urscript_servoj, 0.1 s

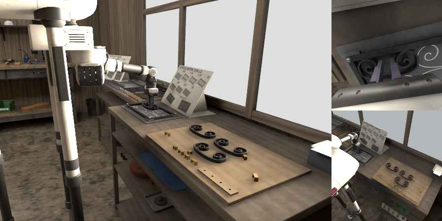R joints -78 92 102 78 86 79 0, 701 388 20, 0 1 -100, 2 -100 -1, 19. Torso joints 624. Base. Camera 34 -1001 434, 47 84 -28, 87 -49 1
servoj([-1.3676, 1.6080, 1.7771, 1.3658, 1.5025, 1.3733, -0.0040])
rq_move(210)
set_torso([0.624])
set_base([0.000, 0.000, 0.0000])

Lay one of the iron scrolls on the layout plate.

servoj([-1.3688, 1.6068, 1.7758, 1.3649, 1.5007, 1.3727, -0.0017])
rq_move(220)
set_base([0.000, 0.000, 0.0001])
